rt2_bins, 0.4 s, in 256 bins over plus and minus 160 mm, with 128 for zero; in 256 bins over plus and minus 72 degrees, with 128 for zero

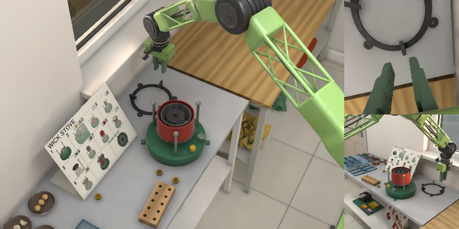R 1006 -308 96, -1 0 -100, 100 -2 -1, 25. Base. Camera 246 886 1445, 33 -57 -75, -86 -51 0

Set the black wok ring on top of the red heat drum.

0 129 127 85 128 128 134 194 128 128 128
